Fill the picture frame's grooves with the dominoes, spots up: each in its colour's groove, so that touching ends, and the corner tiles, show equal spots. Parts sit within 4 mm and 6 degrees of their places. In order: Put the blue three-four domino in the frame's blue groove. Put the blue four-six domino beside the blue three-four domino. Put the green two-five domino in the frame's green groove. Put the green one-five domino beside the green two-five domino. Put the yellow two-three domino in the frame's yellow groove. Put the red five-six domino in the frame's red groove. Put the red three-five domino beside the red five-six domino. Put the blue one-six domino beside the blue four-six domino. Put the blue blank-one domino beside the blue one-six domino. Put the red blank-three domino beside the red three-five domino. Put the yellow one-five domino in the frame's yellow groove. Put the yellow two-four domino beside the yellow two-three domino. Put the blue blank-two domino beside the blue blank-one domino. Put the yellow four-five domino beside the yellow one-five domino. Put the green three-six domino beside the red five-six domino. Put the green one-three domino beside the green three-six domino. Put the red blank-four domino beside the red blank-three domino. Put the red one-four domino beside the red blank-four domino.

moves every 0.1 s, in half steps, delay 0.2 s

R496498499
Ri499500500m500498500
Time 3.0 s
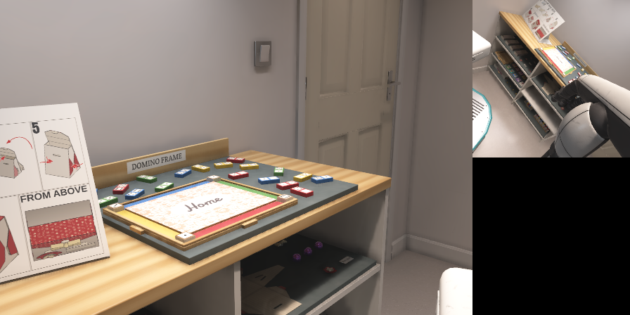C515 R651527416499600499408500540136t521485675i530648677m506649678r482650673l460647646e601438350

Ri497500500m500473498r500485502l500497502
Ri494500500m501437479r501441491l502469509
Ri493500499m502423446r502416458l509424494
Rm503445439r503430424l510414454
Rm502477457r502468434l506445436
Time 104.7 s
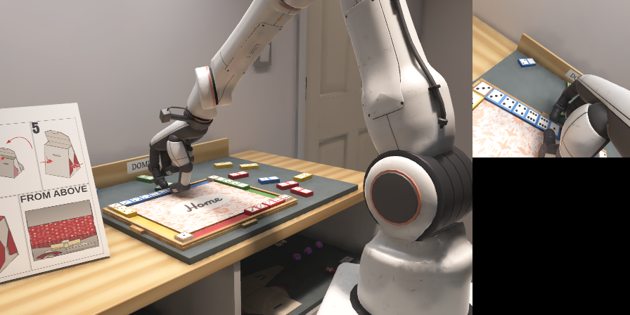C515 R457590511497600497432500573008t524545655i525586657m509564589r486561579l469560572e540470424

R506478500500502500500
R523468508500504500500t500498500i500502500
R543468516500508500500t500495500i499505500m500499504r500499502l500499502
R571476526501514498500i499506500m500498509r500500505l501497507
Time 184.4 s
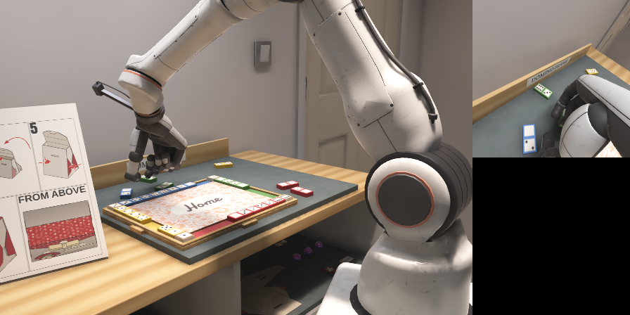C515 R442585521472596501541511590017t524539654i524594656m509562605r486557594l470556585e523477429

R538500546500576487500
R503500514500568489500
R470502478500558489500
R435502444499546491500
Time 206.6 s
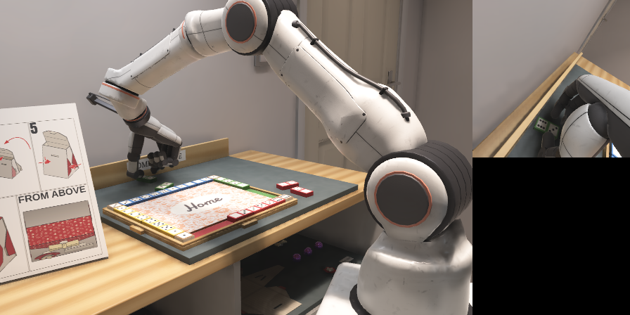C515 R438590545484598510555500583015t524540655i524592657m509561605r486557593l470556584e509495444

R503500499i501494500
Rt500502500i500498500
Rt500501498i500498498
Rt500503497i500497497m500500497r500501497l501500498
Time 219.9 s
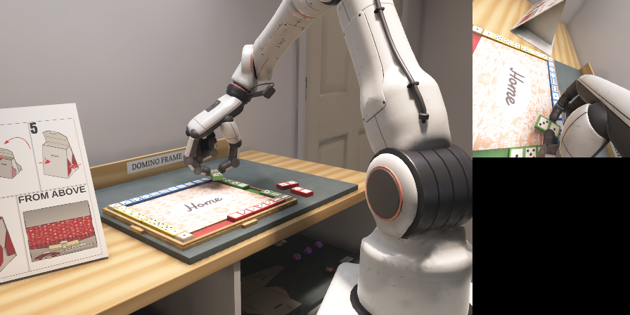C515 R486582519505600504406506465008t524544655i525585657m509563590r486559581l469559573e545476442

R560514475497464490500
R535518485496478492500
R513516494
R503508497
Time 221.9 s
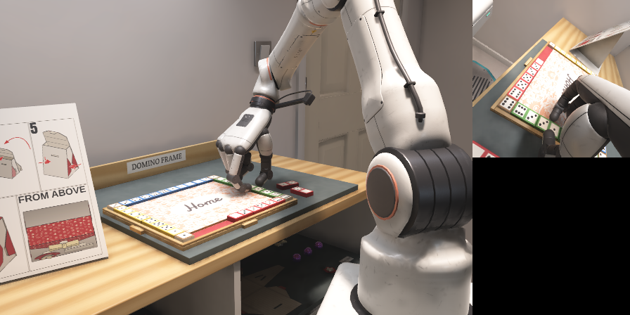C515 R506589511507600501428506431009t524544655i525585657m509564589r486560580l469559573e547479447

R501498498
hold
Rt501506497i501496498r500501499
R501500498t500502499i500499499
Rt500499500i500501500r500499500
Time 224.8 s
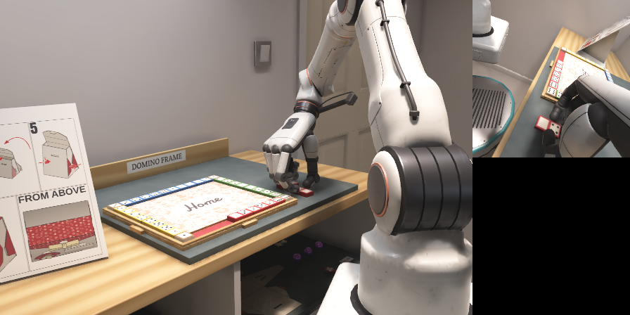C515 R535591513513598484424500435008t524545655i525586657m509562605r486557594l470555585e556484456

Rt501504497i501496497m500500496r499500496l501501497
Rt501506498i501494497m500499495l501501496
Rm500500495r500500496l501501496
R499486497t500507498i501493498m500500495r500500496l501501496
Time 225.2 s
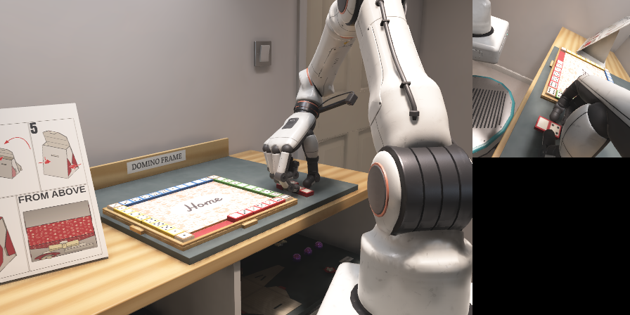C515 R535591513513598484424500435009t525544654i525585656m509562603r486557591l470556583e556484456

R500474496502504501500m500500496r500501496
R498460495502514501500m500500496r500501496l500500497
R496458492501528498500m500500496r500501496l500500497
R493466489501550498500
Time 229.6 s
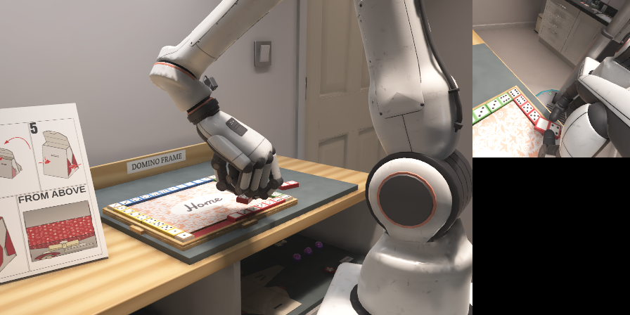C515 R501581472501597523589510455009t524544655i525585657m509564589r485560580l469559573e542466412

R455516449497524503500
R473518469496508505500
R487516484496502505500
R496510494
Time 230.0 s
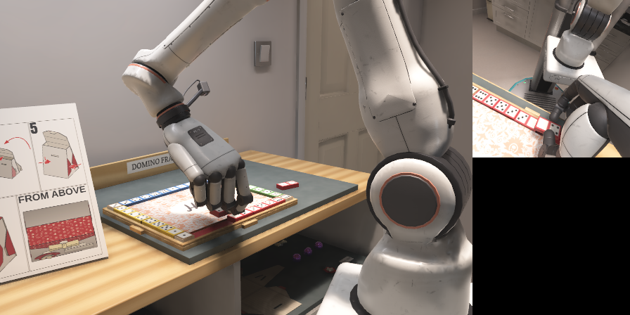C515 R490584460508597523571510430009t524544655i525585657m509564589r485560580l469559573e534469416

hold
hold
R503504499501504496500
R501508496505506491500
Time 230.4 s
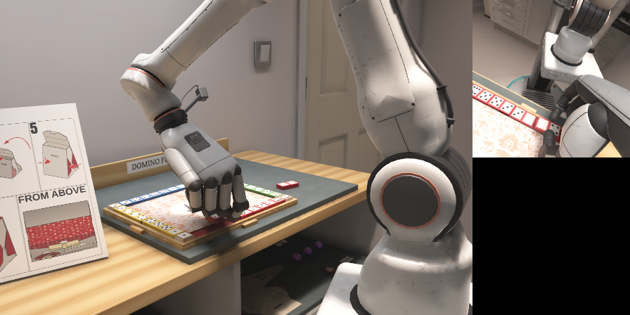C515 R489585459507597521571510430009t524544655i525585657m509564589r485560580l469559573e533469416

R501510498505504493500
R503510499
R504508500
hold
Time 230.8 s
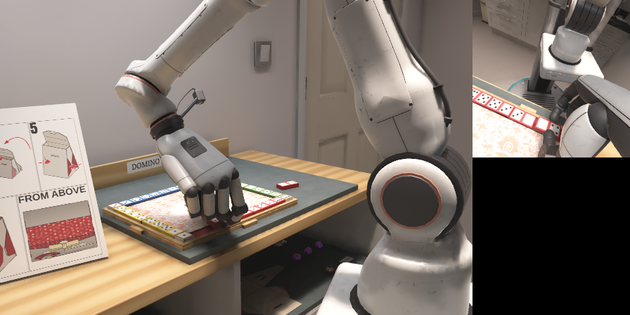C515 R489587459512596524569509428009t524544655i525585657m509564589r485560580l469559573e531470417

R504502500
R504504500498500499500
R502504501495500496500
R501502503492500493500
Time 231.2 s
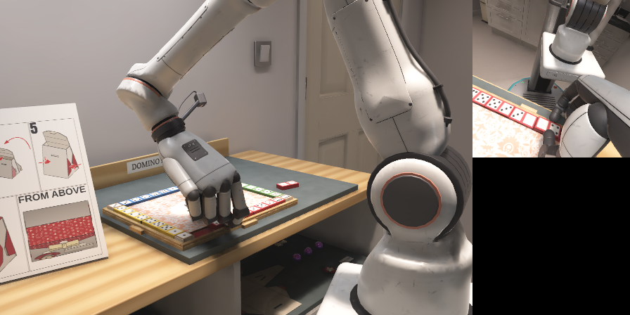C515 R490589459512596524569509428009t524544655i525584657m509564589r485560580l469559573e530471417

R499502502491500490500
R499502502491500490500
hold
hold
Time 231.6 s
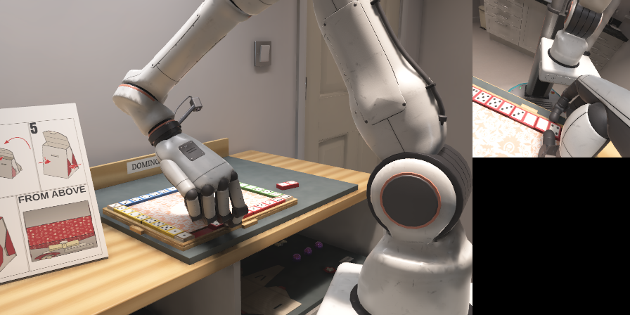C515 R490589459517597517569500428009t524543655i525584657m509564589r485560580l469559573e527473420

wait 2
R502500501t501505498i501495497r500501499
Rt500502499i500498499r500500499
R502492501t500499500i500501500r500499500
R505480504t500498500r500499500
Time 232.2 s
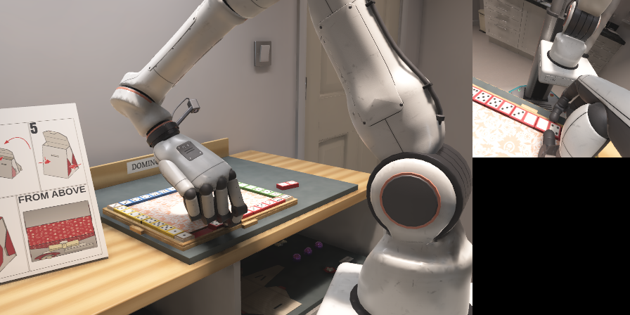C515 R490589459519597516569499428009t524543655i525584657m509564589r486561580l469559573e525474421

R513470518497502501500t500497500i500503500
R524466534497504503500t500495500i499508500m500498505r500499502l500499502
R538476559496508505500i499508500m500499508r500498509l501496504
R549486582496508505500t500499500m500499508l501497507
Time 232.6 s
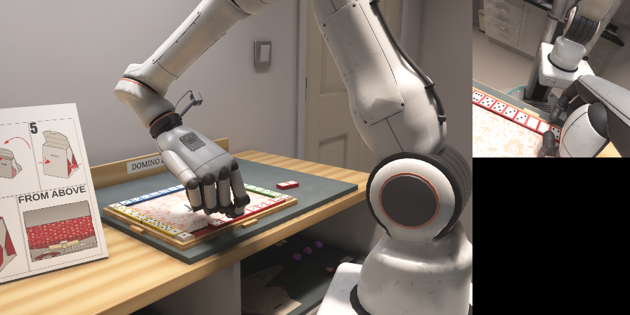C515 R491585462518597515569499427013t524541655i525586657m509564589r486560580l469559573e527473421

R559494601495510507500i500502499m499500509r500499505l501499504
R565498607495512509500m499500508r500500503l501500503
R569500609495510509500t500501500m500499507r500500503l501500502
R570500611495510509500m500500503l501500502
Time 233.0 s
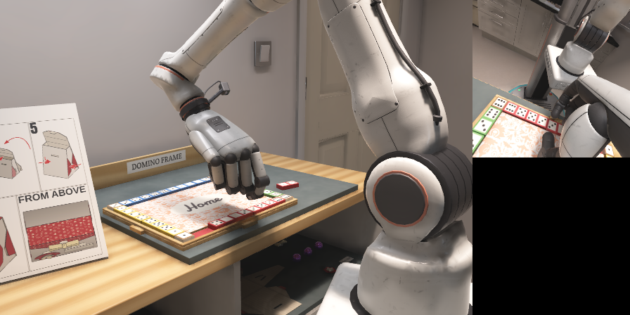C515 R502582480513599510563499423018t524539655i524593657m509562600r486558588l469556579e531473427

R568500610495510507500m500500502r500500503l500500502
R567500608497510508500m500500501r500500503l500500503
R562504602499510508500
R559510594499510508500l501500502
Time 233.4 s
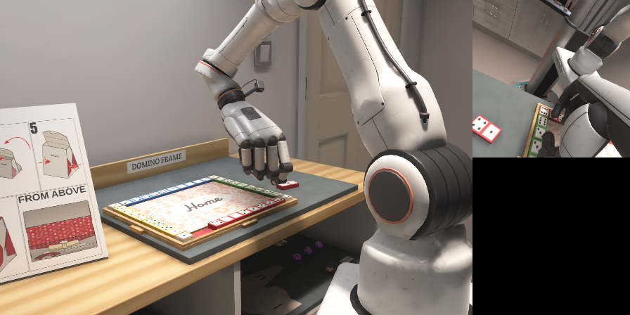C515 R516582504507600503557498418017t524540655i525594656m509562605r486558592l469556582e535478441

R545520574498506506500
R532526552500504504500
R516524527l500500501
R505518508
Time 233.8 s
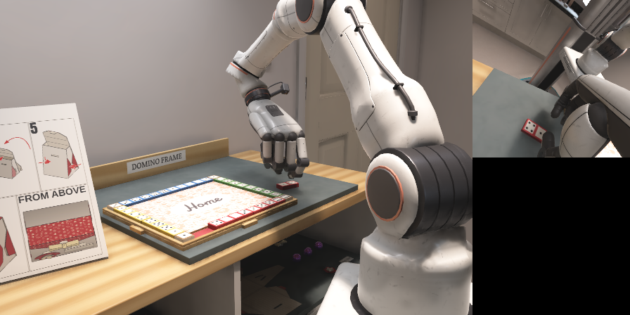C515 R527585523501600499551499414017t524540655i525594656m509562605r486558594l470556584e539488456

R498508499503500499500
hold
R499498497
hold
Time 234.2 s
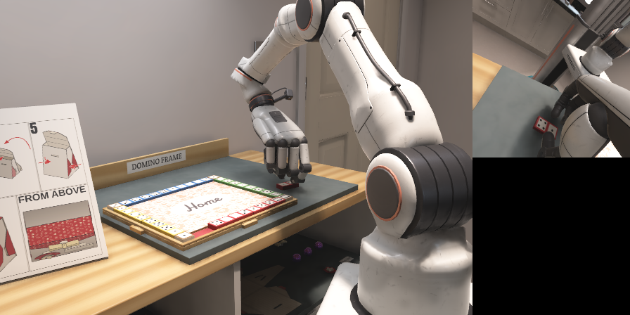C515 R528589525500600499550499413017t524540655i525594656m509562605r486558594l470556585e539491459

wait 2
R501508498t500505500i500495500
R499514497
R499512497498500499500i500495500
Rt500502500i500495500
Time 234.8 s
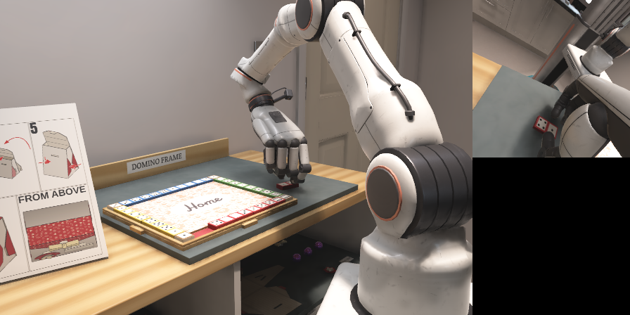C515 R528590525500600500550500414015t524541655i525593656m509562605r486558594l470556585e539491459

Ri501495500
Rt500502500i501495500
Rt500499500i500499500
Rt500501499i500498499m500500499r500500499l501500499
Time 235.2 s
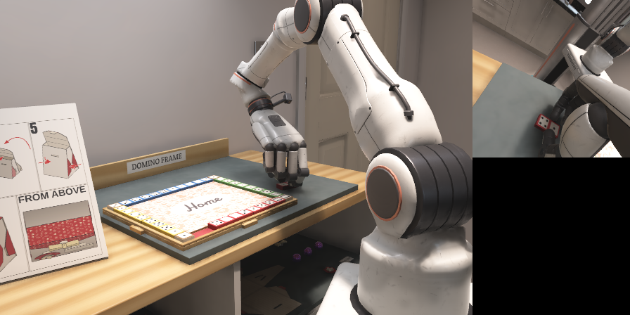C515 R528591525501600499550499414008t524545655i525587657m509562605r486558594l470556585e539492460

Rt500503498i500496498m500500496r500500496l501500497
R501496498t501505497i501494497m500499495l501501496
R501486498502500501500i501495497m500500495r500500496l501501496
R500476494t500507497i501493497m500500495r500500496l501501496
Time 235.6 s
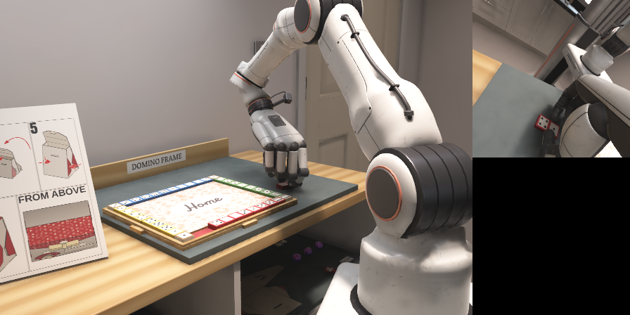C515 R528591525501600499550499414008t524544655i525586657m509562603r486558591l470556583e539492460

R492464480502498501500t500507498m500500496r500500496
R479456464502496501500m500500496r500501496l500501497
R462460441502494501500m500500496r500501496l500501497
R449474419502492501500m500500496r500501496l500501497
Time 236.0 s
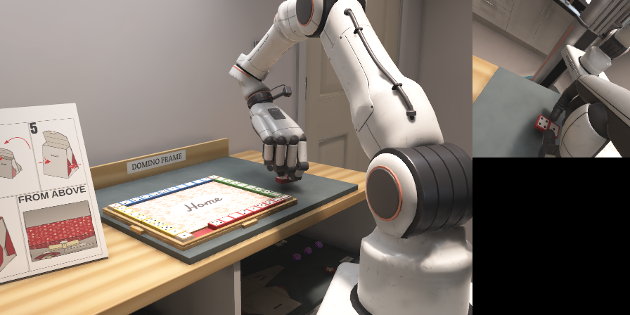C515 R527586523500600500551500414008t524544655i525585657m509561597r486557587l470557578e539489457

R440486403501492503500m500500496r499501496l500501497
R435494395503490503500
R433498392503490503500m500501497r499501497l500501498
R432498390501490503500
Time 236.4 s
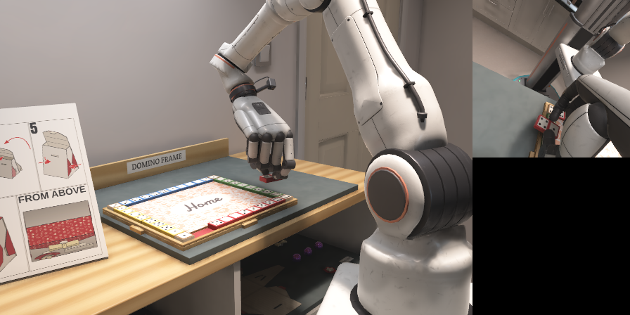C515 R515581505499600503556503417008t524544655i525585657m509562592r486559582l470558574e538479444

R433498392501490503500m500502498r500502498
R435498395500490504500
R433498394499490504500
R434498397499490504500
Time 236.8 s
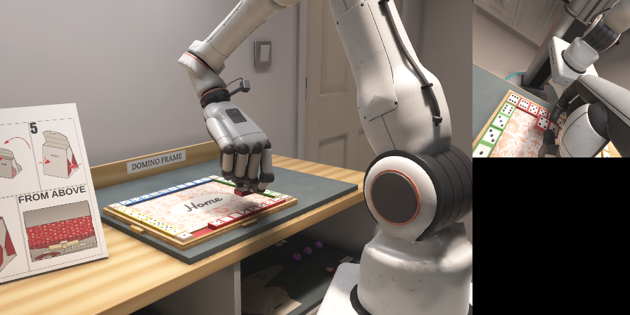C515 R500581481497600506563507423009t524544655i525585657m509563589r486560580l469559573e537472429

R435500399500490504500
R441502406500492504500
R454510428499494504500
R469516452498494506500
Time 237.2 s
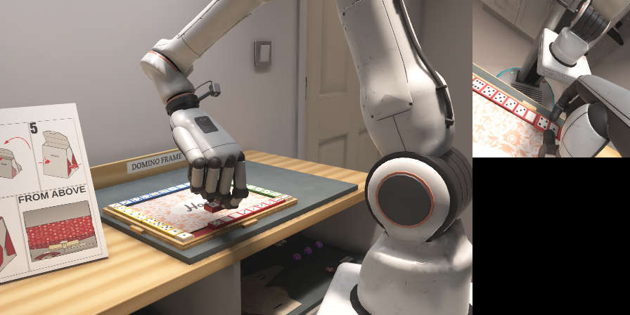C515 R486581459495600508569509428009t524544655i525585657m509564589r486560579l469559572e536469418

R484518475
R495514490
R499508497497500501500
R500502500
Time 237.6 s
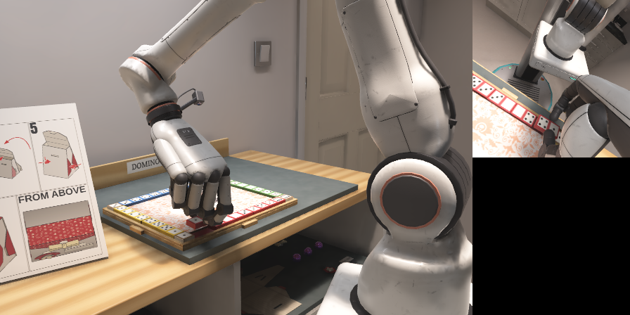C515 R480585450493599508571511430009t524544655i525585657m509564589r486560579l469559572e535469415

hold
hold
hold
hold
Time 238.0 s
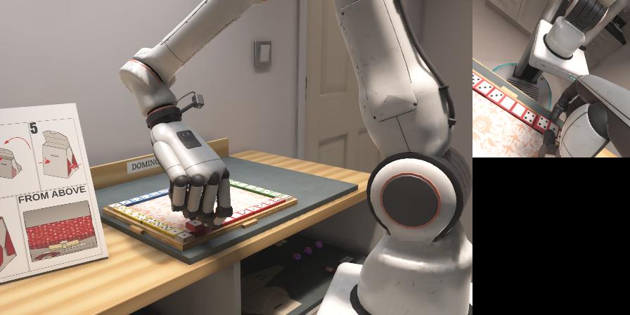C515 R480585449493599507571510430009t524544655i525585657m509564589r486560579l469559572e534469415

R501498503
hold
R502500501
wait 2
R503502499503502499500
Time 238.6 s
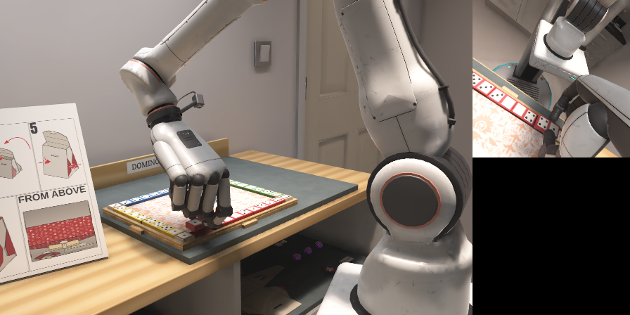C515 R480585450493599507571510430009t524544655i525585657m509564589r486560579l469559572e534469416

R501506496505504498500
R501510496
R503512497
R503508499500502500500
